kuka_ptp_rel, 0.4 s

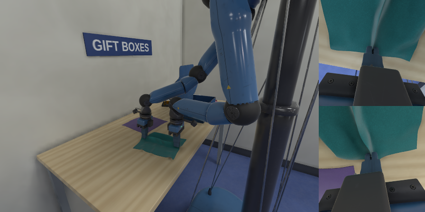R joints -45 33 41 -5 -68 -139, 477 157 30, 12 1 -99, -10 100 0, 2. L joints -23 -23 109 0 -86 28, 270 135 29, 0 -1 -100, 10 -100 1, 2. Torso joints 797. Base. Camera -65 743 471, 56 -77 -31, -82 -57 -4

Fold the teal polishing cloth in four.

R: PTP_REL {A1 -0.51, A2 -0.26, A3 5.81, A4 0.45, A5 -5.77, A6 6.20}
R: GRIP(0.0)
L: PTP_REL {A1 8.86, A2 -2.31, A3 6.74, A4 -0.62, A5 -4.57, A6 -15.09}
L: GRIP(0.0)
